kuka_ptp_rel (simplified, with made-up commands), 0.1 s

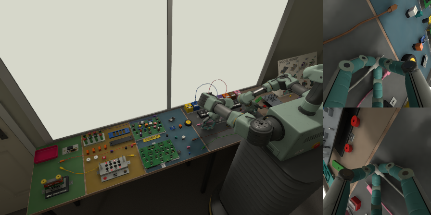R joints 79 23 -117 93 112 -126 33, 468 -267 17, -1 -67 -75, 1 75 -67, 10, tips 0 -13 147, 12 5 147, -12 5 147. L joints 81 12 -120 87 118 -124 35, 468 199 16, -1 67 -75, -1 74 67, 9, tips 0 12 145, 12 -5 145, -11 -5 145. Torso joints 429. Base. Camera -338 821 1099, 70 -25 -67, -35 -94 -2

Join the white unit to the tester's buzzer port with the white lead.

R: GRIP(0.0)
R: SET_thumb({thumb_x 0.0, thumb_y 4.9, thumb_z -2.3})
R: SET_index({index_x -5.6, index_y -3.3, index_z -3.6})
R: SET_middle({middle_x 5.6, middle_y -3.3, middle_z -3.6})
L: GRIP(0.0)
